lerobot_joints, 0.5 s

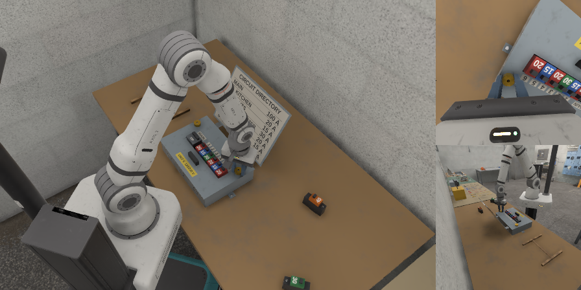R joints 42 29 131 0 19 144, 348 -257 933, 0 0 -100, 10 100 0, 25. Torso joints 593. Base. Camera -367 -421 2019, 58 19 -79, 29 -96 -2
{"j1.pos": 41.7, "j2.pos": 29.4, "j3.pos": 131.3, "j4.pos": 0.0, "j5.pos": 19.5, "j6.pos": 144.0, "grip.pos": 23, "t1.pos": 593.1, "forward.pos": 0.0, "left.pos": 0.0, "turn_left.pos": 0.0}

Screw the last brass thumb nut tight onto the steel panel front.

{"j1.pos": 41.5, "j2.pos": 29.4, "j3.pos": 131.1, "j4.pos": 0.1, "j5.pos": 19.7, "j6.pos": 145.7, "grip.pos": 37, "t1.pos": 593.1, "forward.pos": 0.0, "left.pos": 0.0, "turn_left.pos": 0.0}
